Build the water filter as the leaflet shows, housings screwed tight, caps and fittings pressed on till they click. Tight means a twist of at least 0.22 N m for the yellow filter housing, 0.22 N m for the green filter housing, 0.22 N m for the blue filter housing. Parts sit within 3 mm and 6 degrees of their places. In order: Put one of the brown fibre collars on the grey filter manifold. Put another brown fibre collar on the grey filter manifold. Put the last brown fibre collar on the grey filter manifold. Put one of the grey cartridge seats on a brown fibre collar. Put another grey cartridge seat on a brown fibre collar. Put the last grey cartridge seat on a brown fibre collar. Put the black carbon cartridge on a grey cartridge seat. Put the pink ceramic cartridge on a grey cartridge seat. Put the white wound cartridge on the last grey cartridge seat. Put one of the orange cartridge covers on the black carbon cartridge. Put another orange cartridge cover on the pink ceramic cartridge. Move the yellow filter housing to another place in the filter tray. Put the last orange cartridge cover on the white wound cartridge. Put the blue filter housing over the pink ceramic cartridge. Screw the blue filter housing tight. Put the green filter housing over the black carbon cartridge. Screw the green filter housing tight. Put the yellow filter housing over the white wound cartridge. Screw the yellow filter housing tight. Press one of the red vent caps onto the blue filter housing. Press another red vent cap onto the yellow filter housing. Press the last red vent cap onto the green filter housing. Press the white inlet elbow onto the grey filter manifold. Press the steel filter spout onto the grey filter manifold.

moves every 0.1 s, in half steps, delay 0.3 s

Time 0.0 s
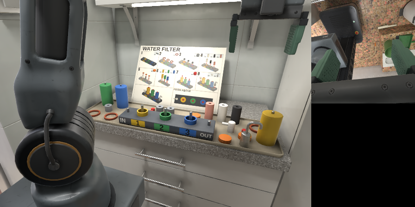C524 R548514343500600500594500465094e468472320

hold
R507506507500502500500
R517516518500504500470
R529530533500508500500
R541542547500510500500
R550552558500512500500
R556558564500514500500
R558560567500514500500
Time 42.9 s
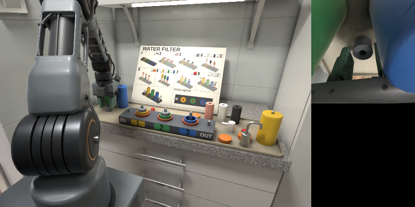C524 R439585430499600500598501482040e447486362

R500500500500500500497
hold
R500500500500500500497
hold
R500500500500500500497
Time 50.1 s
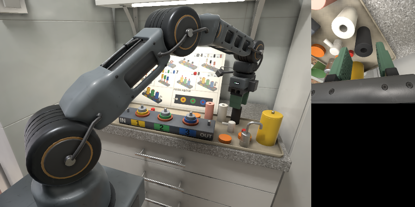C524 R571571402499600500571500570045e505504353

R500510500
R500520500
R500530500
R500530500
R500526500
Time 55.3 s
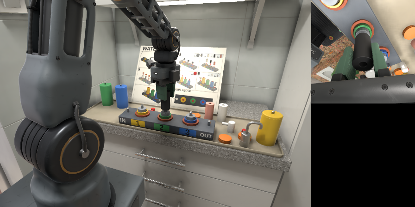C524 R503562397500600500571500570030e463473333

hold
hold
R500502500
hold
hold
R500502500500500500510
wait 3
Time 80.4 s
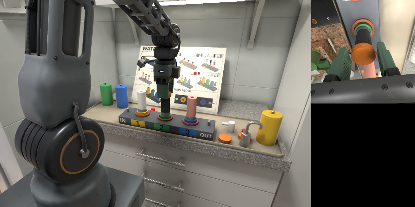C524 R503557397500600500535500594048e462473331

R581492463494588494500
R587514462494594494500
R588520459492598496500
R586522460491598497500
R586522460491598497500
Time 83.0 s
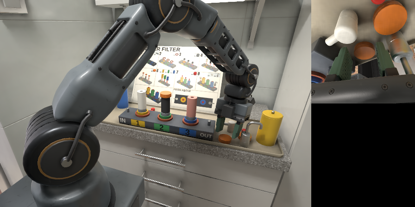C524 R554587375488598488572500430045e499493344

hold
R500500500500500500493
hold
R500500500500500500493
R500500500500500500504
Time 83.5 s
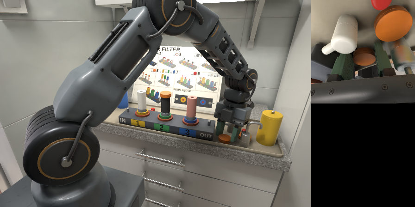C524 R554588375488598488572500430039e499493344

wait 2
R500482500
R500462500
R500436500
R498420501
R490408507
R477406515
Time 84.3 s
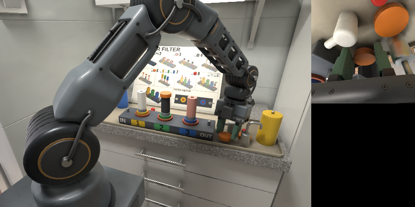C524 R554583375488598488572500430039e497491342

R458412527
R442424536500502500500
R429438544
R424450548500502500500
R427466546
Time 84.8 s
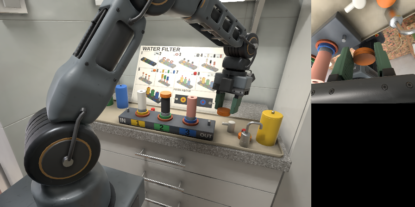C524 R547560379488599488572500430039e486482339

R439478538
R457496526501502502500
R475508516
R488510508
hold
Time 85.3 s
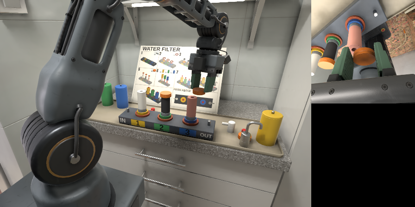C524 R530550390488599488571500429039e477478339

hold
hold
R502506499
R502512499
R500516500498500501500
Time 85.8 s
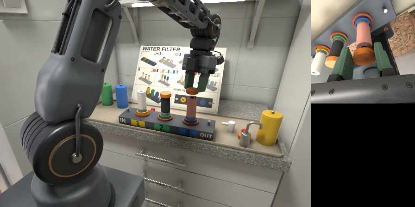C524 R527552391488599488570500429039e476478339

R500516500
R500516500
R500514500
R500514500
R500514500
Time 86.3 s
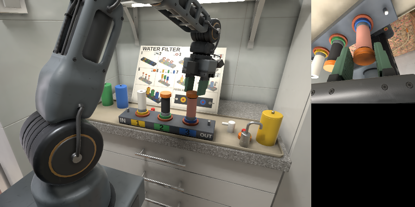C524 R527555391487598488570500429039e477479340

hold
hold
R500502500500500500510
R500502500500500500509
hold
hold
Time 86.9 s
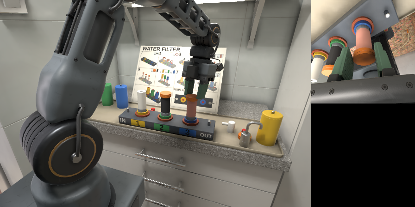C524 R527558391487598488570500429039e478479341

R500498500
R502482499
R508466497502500499519
R531462489502500496500
R559472480502500496500
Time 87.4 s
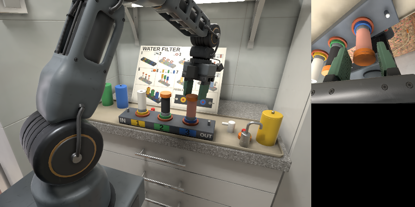C524 R527558391487598488570500429048e478479341

R581490473504500495500
R592508468506500494500
R595516466506500494500
R597518465506500494500
R597516465506500494500
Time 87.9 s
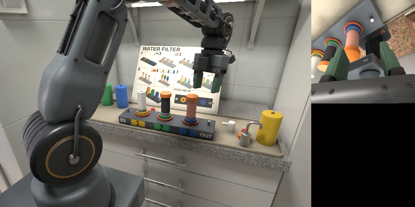C524 R538551387490599490570500429062e481480340

R598516467506500494500
R596518468506500494500
R593518467506500491500
R583518469504500492500
R567516475504500495500
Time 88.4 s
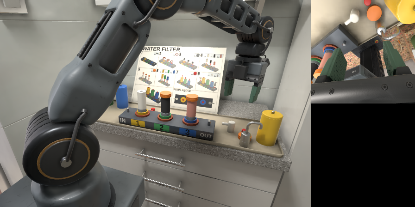C524 R563555379494600495570501429067e495488340

R547518484502500496500
R529516490502500496500
R514510496
hold
hold
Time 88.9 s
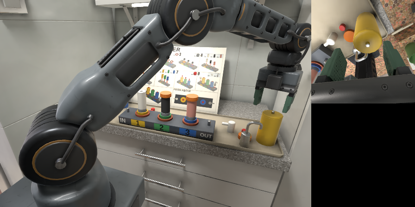C524 R583560371499600499570500429067e507498339

hold
hold
R498514501
R498530501
R498544501
R501544502
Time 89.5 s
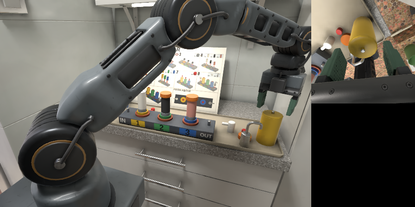C524 R585561371500600500570500429067e508499338

R500536500
R500526500501498502497
R500514500
R500506500500500500500
hold
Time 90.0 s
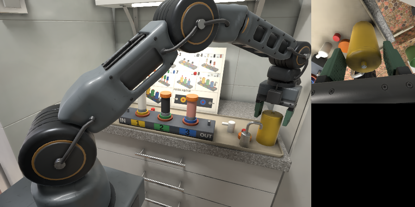C524 R584570371500600500570500429067e509500339

R500500500500500500497
R500500500500500500497
R500500500500500500497
R500500500500500500497
R500500500500500500497
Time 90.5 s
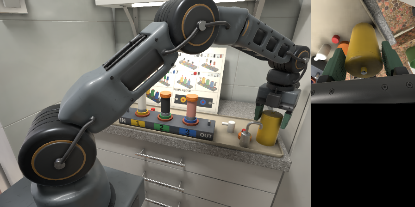C524 R584572371499600500571500429063e510501339

R500500500500500500497
R498500501500500500497
hold
R498496501500500500497
R498482501
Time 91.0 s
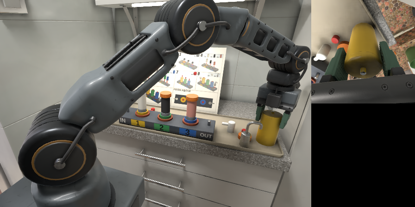C524 R584572371499600500571500429056e510501339

R494464506
R481450522
R466444539
R449456557
R438472570
R431486577
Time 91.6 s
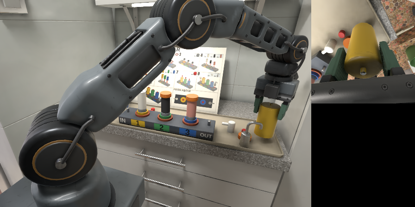C524 R581563376499600500571500429056e506497340

R431494577
R431500577
R434508574
R446524560
R463540541
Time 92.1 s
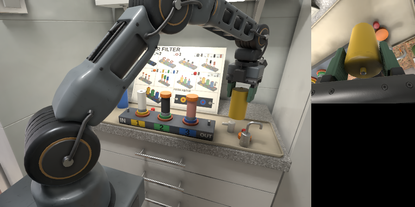C524 R563559395499600500571500429056e496492347

R481542522
R492534510
R498518501
hold
hold
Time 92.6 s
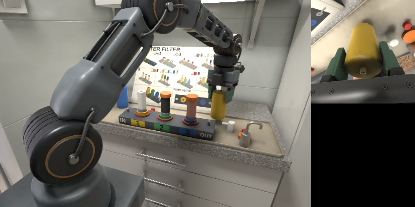C524 R554567404499600500571500429056e494493351

hold
R500504500502500499500
R500512500
R500514500
R501514502
R500512500
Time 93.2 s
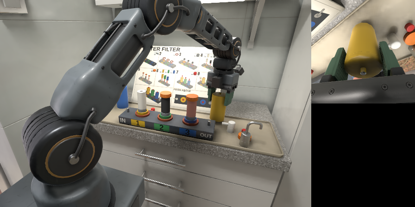C524 R554569405500600500571500429056e494493351

R500510500
R500506500
hold
hold
R500504500500502500507
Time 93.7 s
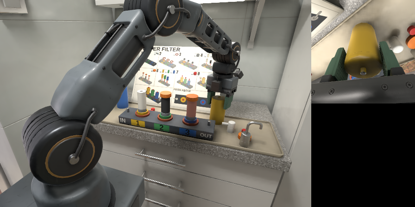C524 R554572405500600501571501429056e495494352

hold
hold
hold
hold
hold
R500488500
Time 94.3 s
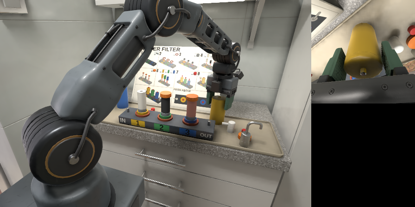C524 R554573405499600500570501429063e495494352

R500468500
R502440499500498500500
R502416496
R512424475500484500497
R531460439500458500500
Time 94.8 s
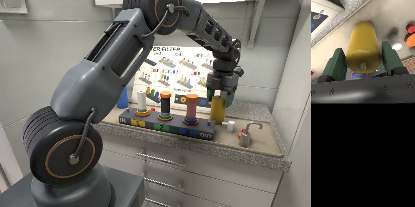C524 R554567405500600500570501429063e494493351

R546504410500438500500
R551532399500430500497
R546554405499434498500
R542576418499442498497
R529588442500460500500
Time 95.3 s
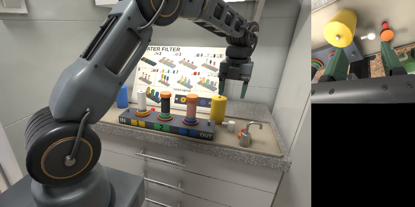C524 R561558391500600501589501455057e494489345

R515588471500480500496
R502574492
R500554500499498498500
R500532500
hold
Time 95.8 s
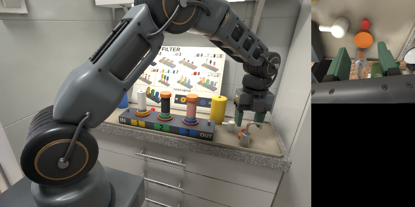C524 R569578376500600501600501491050e501492340

hold
hold
R500500500
R500502500
R500512500498500501500
R501522497
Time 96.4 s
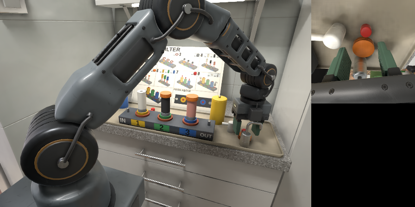C524 R569584376500600501600500491050e503495341

R502524499
R500518500500500500493
R500510500
R500504500
hold
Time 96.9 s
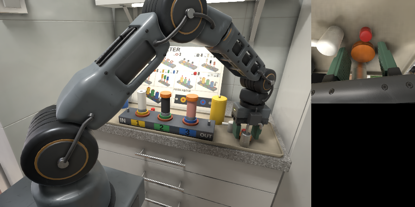C524 R569589375500600500600500491050e504497342

R500500500500500500493
hold
hold
R500500500500500500493
hold
